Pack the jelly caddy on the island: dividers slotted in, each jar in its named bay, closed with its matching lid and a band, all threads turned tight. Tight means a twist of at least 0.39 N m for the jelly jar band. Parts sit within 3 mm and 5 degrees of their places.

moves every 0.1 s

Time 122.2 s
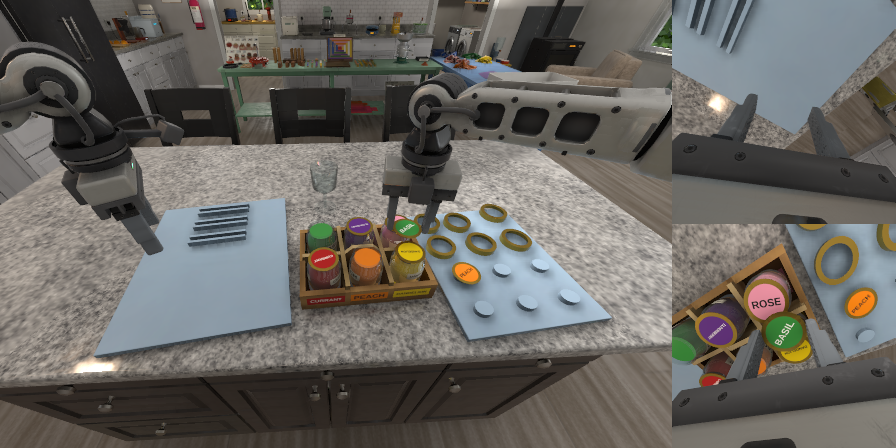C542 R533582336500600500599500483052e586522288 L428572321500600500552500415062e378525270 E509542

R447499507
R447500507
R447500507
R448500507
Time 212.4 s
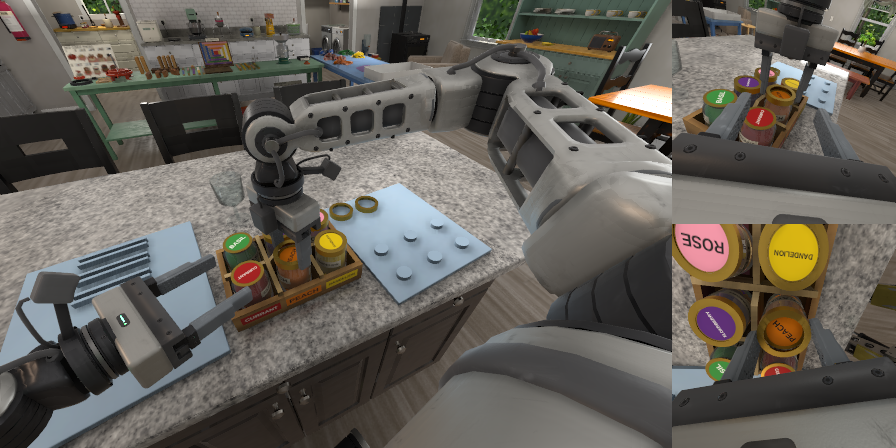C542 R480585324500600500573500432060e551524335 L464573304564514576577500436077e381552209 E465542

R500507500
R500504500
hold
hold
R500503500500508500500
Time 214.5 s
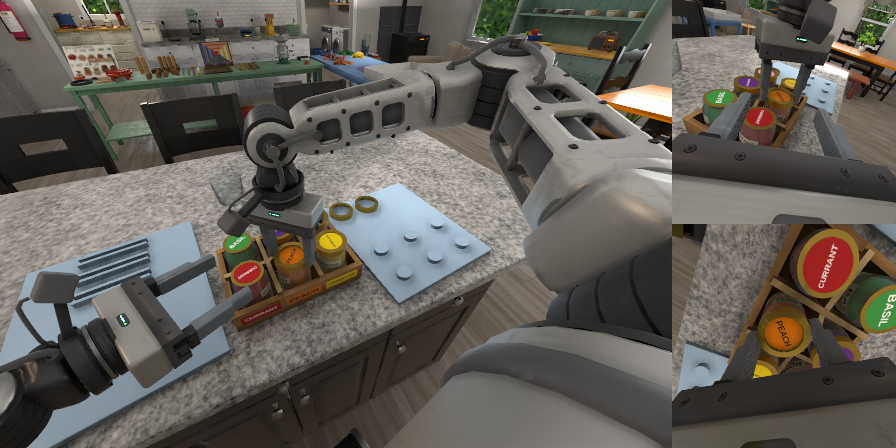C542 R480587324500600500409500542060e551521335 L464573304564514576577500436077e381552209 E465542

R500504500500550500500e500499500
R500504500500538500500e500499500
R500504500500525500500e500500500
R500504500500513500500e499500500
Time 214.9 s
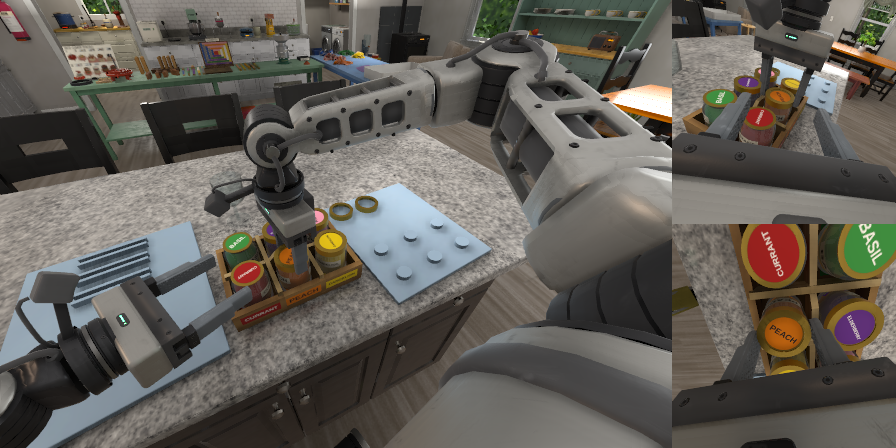C542 R480587324500600500446500584060e551521335 L464573304564514576577500436077e381552209 E465542

R500504500500505500500
hold
hold
R500498500
R500491500500498500500
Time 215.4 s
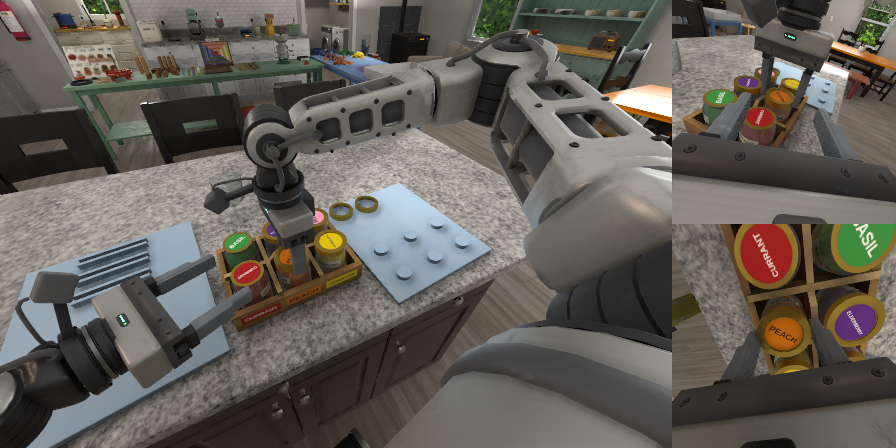C542 R481587324500600500450500586060e551520335 L464573304564514576577500436077e381552209 E465542

R499481500500493500500
R499474500500487500500
R499472500500484500500
R500469500500483500500
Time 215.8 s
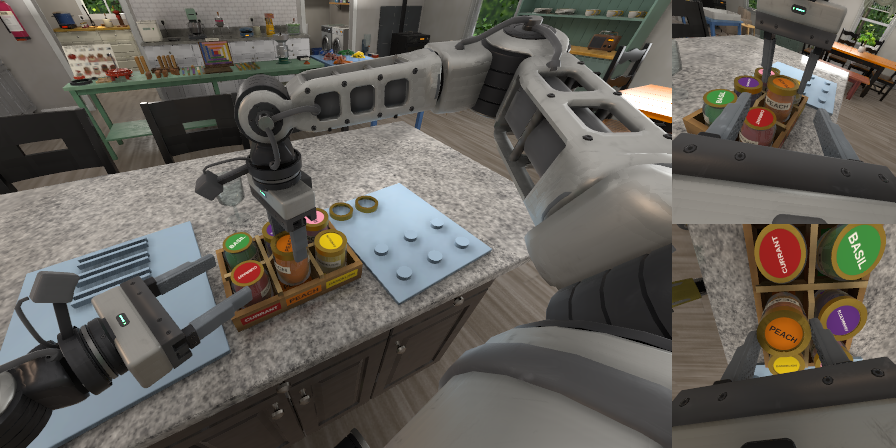C542 R480578324500600500436500577060e551517334 L464573304564514576577500436077e381552209 E465542

R500468500500483500500
R500470501500484501500
R500477500500487500500
R500483500500489500500
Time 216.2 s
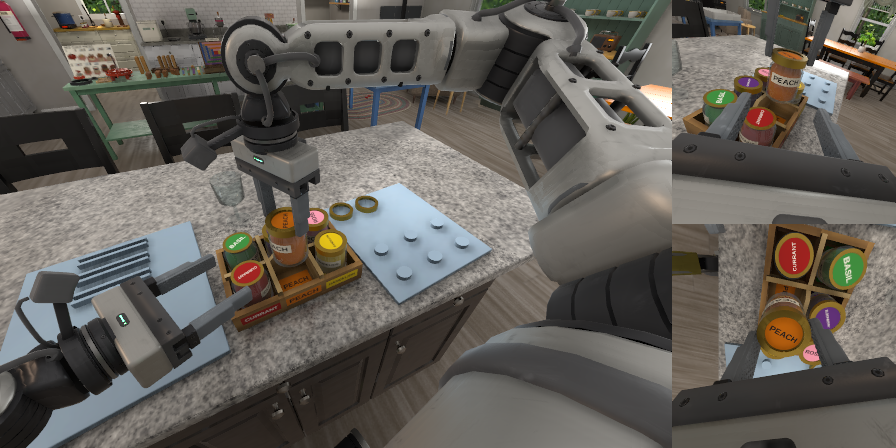C542 R480566324500600500420500560060e552513333 L464573304564514576577500436077e381552209 E465542

R499491500500487500500
R500497500500481500500
R500499500500468500500e500501500
R500499500500456500500
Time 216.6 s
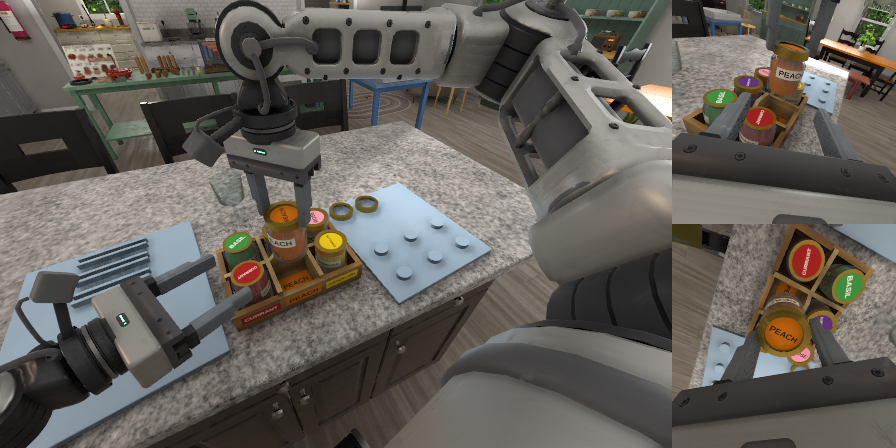C542 R480564324500600500405500532060e552513333 L464573304564514576577500436077e381552209 E465542

R500499500500449501500
R500499500500446501500
R500499500500446500500
R500499499501446500500e499503501
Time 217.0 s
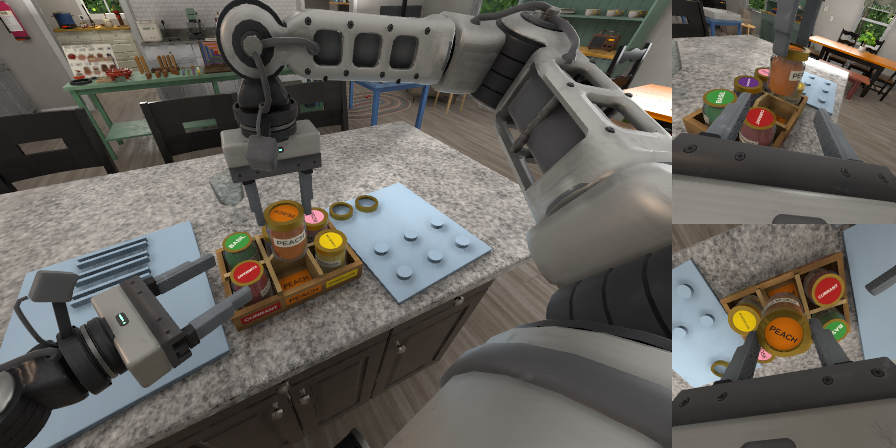C542 R480564324500600500410500455060e551516334 L464572304564514576577500436077e381551209 E465542

R500499499500446500500
R501499500500446500500
R500499500500446500500
R500499500500446500500e501504501 L501500500
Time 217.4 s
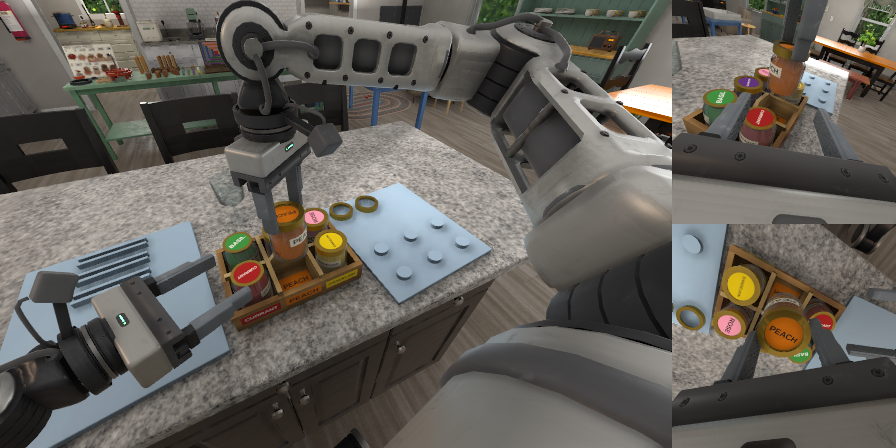C542 R480564324500600500470500404060e551518335 L464573304564514576577500436077e381552209 E465542

R500499500500446500500 L504500504
R500499500500446500500 L508500510
R500499500500446500500e500504501 L514500518
R500499500500446500500 L520500524
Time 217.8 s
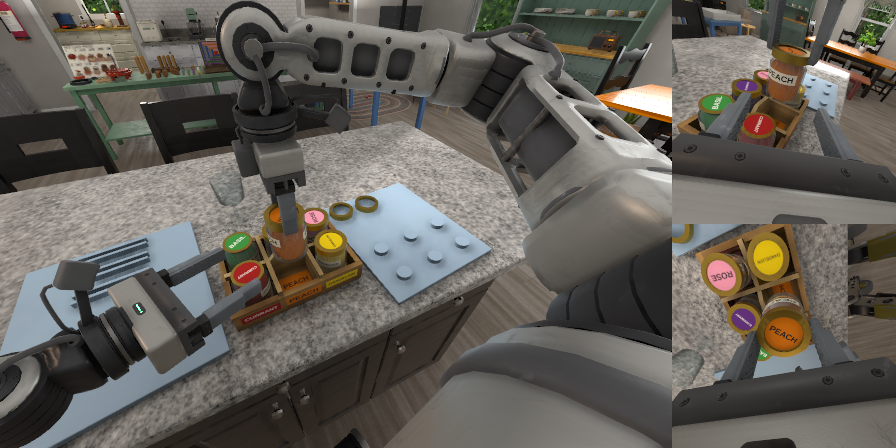C542 R480564324500600500549500413060e551520335 L467573308564514576576500436077e383551216 E465542

R500498500500446500500 L524500528
R500498500499446500500e498502500 L524500529
R500499500499447500500 L523500528e517503535
R500499500500450500500 L522500526e517504530
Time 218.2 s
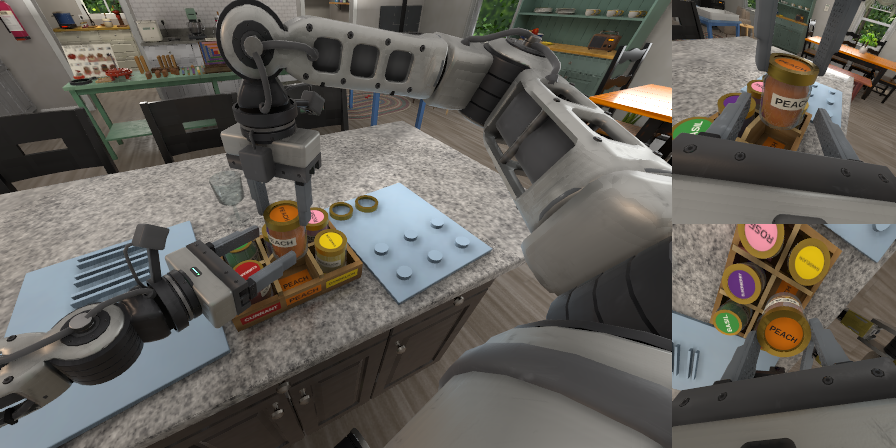C542 R480564324500600500594500465060e551521335 L476573319564514576576500435077e389551232 E465542

R500499499500461500500 L517500520e514501523
R500498499500475500500 L511500513e509501514
R500498500500488500500 Le504500506
R500499500500496500500 L501500501
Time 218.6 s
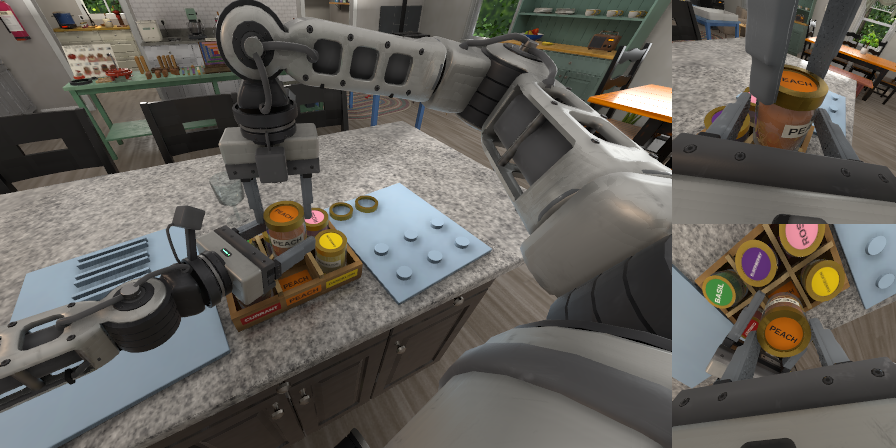C542 R480564324500600500599500514060e550522335 L483573327564514576576500436077e393552239 E465542

hold
hold
hold
L500500500500500500478
hold
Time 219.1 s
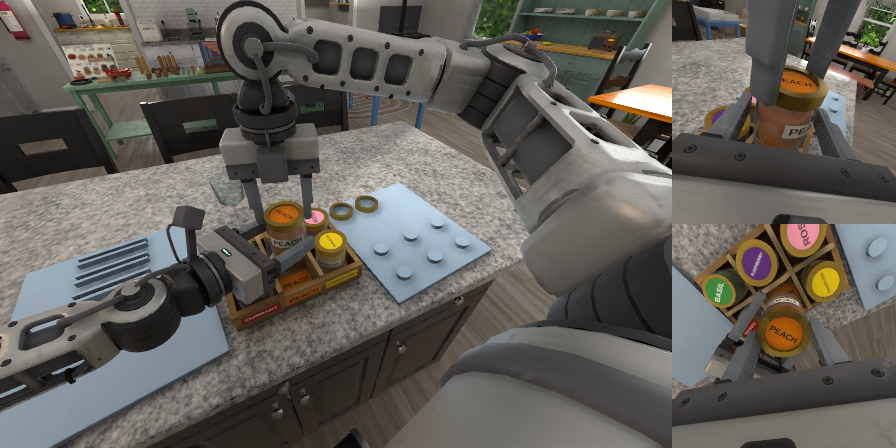C542 R480564324500600500599500516060e550522335 L483573327564514576576500436060e393552239 E465542

hold
hold
R500499499500504500500 L500500500500500500493
R500499499500511500500 L500500500500500500504
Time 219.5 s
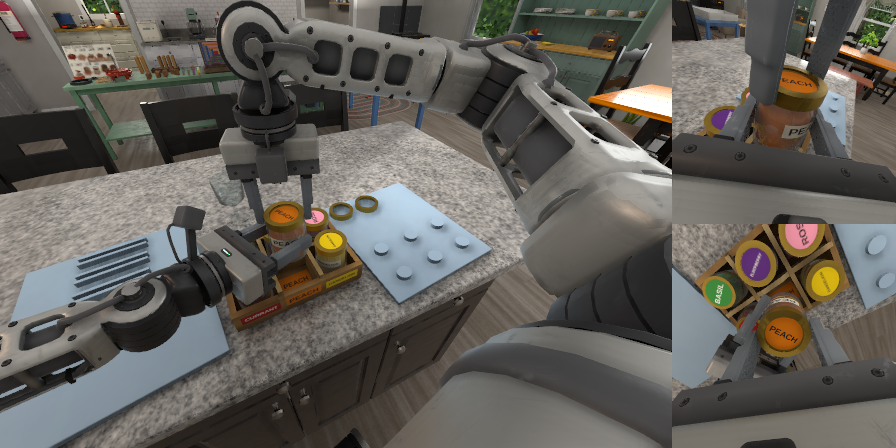C542 R480564324500600500599500511060e550522335 L483573327564514576576500435060e393552239 E465542

R500499500500523500500
R500499500500538500500
R500499500500547500500
R500499500500551500500
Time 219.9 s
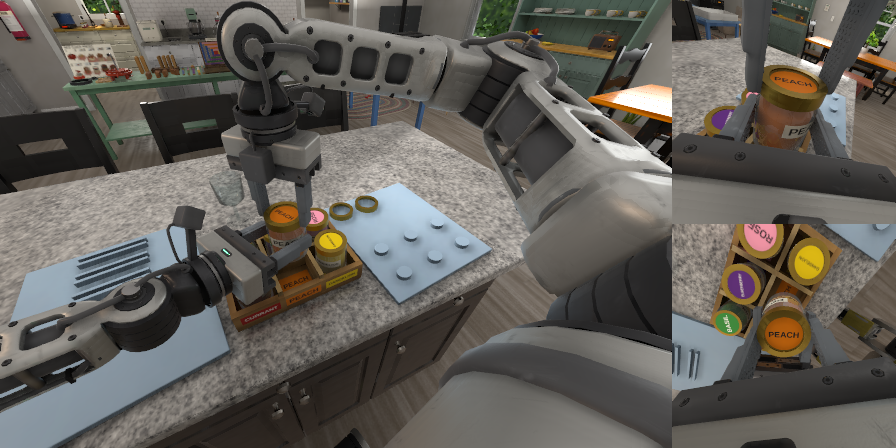C542 R480564324500600500590500456060e551522335 L483573327564514576576500435060e393552239 E465542

R500498500500552500500e502494499
R500499499500553500500
R500499499500553500500
R500499499500552500500
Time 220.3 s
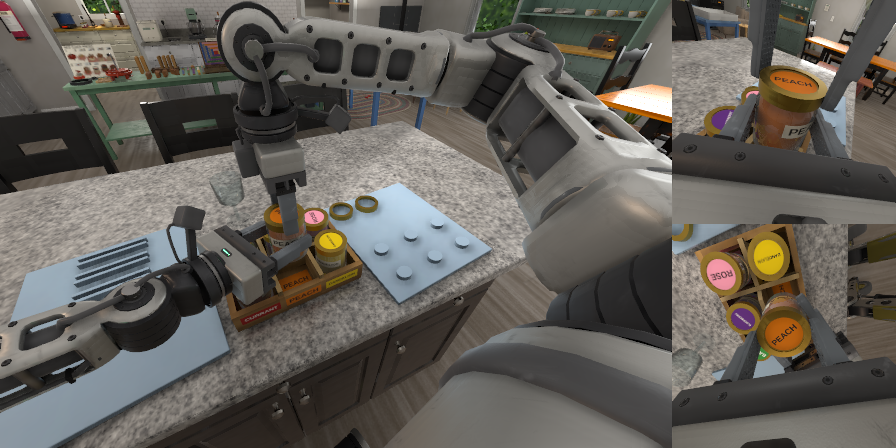C542 R480564324500600500532500405060e551520335 L483573327564514576576500435060e393552239 E465542

R500499500500552500500e502494499
R500499500500553500500
R500499500500553500500
R500499500500553500500e501492498
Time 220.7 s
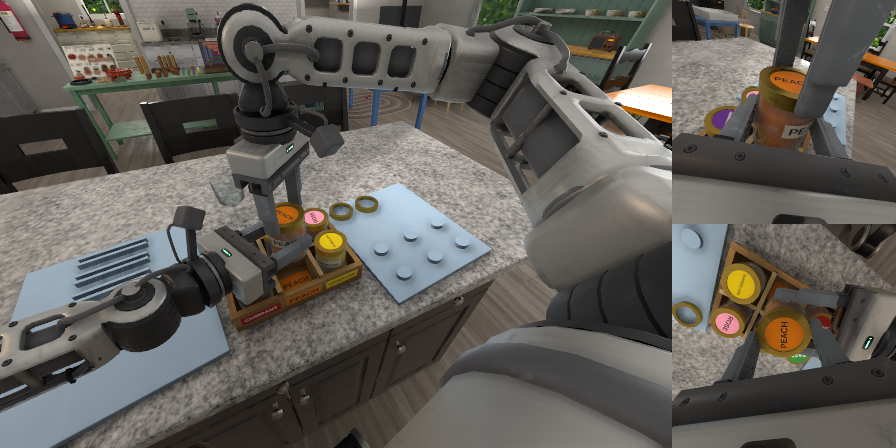C542 R480564324500600500465500406060e551518335 L483573327564514576576500435060e393552239 E465542

R500499500500552500500
R500498499500551500500
R500499499500544500500
R500499499500533500500
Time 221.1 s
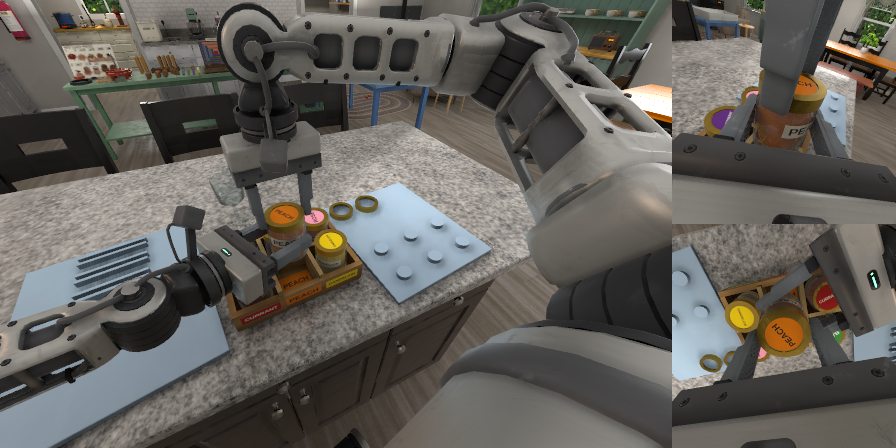C542 R480564324500600500409500459060e552516334 L483573327564514576576500435060e393552239 E465542

R500499500500523500500
R500498500500518500500
R500498500500515500500
R500499500500514500500
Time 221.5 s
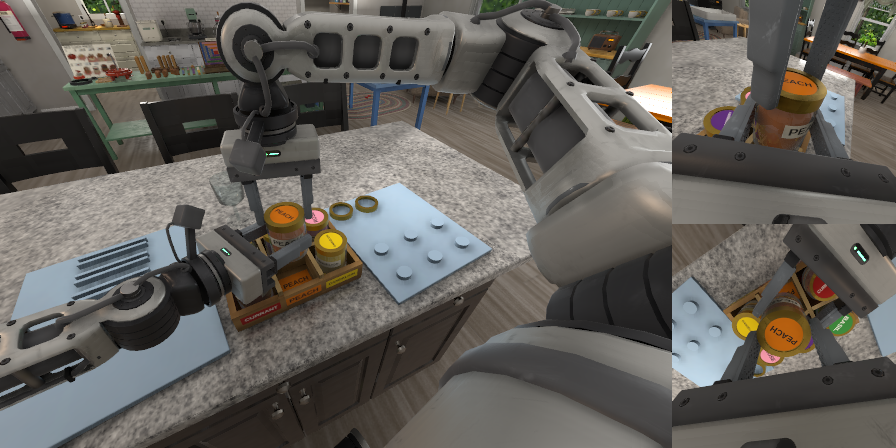C542 R480564324500600500402500482060e552515334 L483573327565514574575500434060e393552239 E465542

R500499500500511500500
R500499500500507500500
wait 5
L499499502
hold
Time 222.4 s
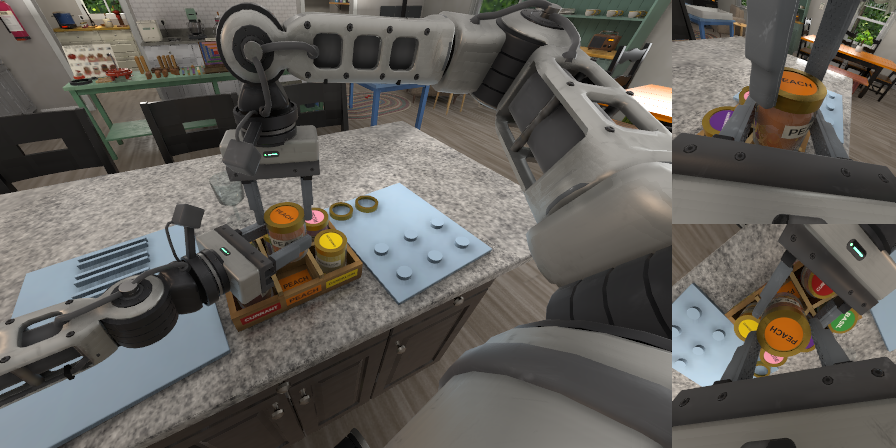C542 R480564324500600500401500487060e552515334 L483573327566514573574500433060e393552239 E465542

hold
R500499500 L499500501500496500517
hold
hold
R500498500500501500500
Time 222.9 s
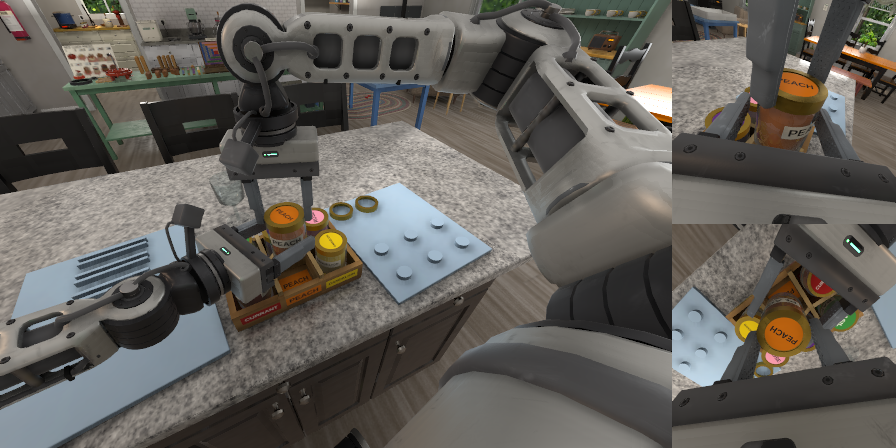C542 R480564324500600500400500491060e552515334 L483572327564514575576500435077e393552239 E465542

L498500497
L493500492
R500503499500501500500 L485500482
R500510499500504500500 L476500471
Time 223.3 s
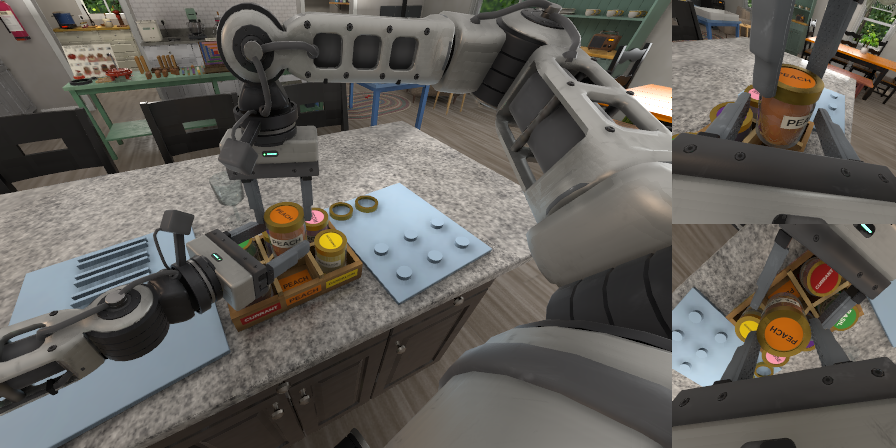C542 R480565324500600500400500492060e552515334 L479572323564514576577500436077e390551235 E465542

R500520500500508500500 L466500470
R500530500500511500500 L458500478
R501536500500510500500e499511502 L453500488
R500536500 L450501494500500499500
